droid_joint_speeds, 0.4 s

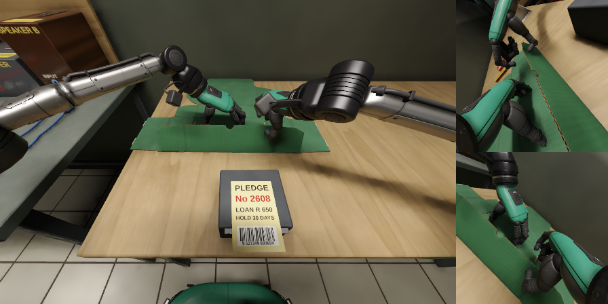R joints 100 57 -77 126 49 -66 61, 562 -94 60, 19 12 -97, 95 24 22, 28, tips 16 17 106, 16 77 108, 6 43 74, -10 40 66, -21 39 59. L joints 106 32 -86 80 112 -61 -50, 610 18 13, 8 -3 -100, 0 100 -3, 96, tips 11 13 122, 21 -103 125, 3 -104 124, -12 -104 122, -28 -102 103. Torso joints 95. Base. Head 0 30. Camera 233 0 333, 65 0 -76, 0 -100 0

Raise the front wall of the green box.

[-0.06, 0.41, 0.12, 0.17, 0.50, 0.68, -0.73, 0.71, 0.003, 0.000, 0.002, 0.000, 0.000, 0.000, 0.000, 0.000, 0.000, 0.000, 0.000, 0.000, 0.000, 0.000, 0.000, 0.00, 0.00, 0.00, 0.00, 0.00, 0.00, 0.00, 0.10, 0.000, 0.000, 0.000, 0.000, 0.000, 0.000, 0.000, 0.000, 0.000, 0.000, 0.000, 0.000, 0.000, 0.000, 0.000, 0.000, 0.000, 0.000, 0.000, 0.00, 0.00]
